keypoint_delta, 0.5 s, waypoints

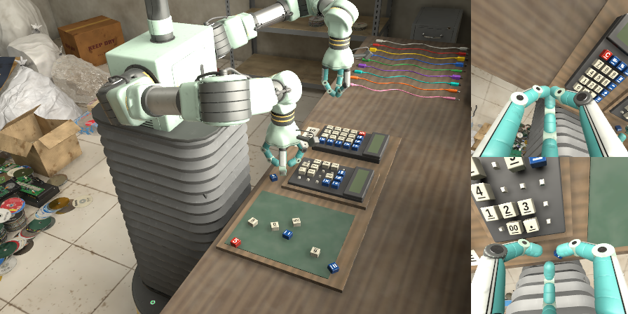R 79 698 940, 0 100 0, -92 0 -39, 25, tips 0 -21 132, 18 10 133, -18 10 132. L 272 622 1224, 0 100 1, 55 1 -84, 0, tips 0 9 147, 7 -2 147, -6 -3 147. Base. Camera 744, -4 57 82, 100 8 0

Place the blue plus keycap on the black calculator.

R470507494504500498493499502t500500500i500500500m501499500 L500500500503501497498501505t500497498i495503497m504502497 B500500500
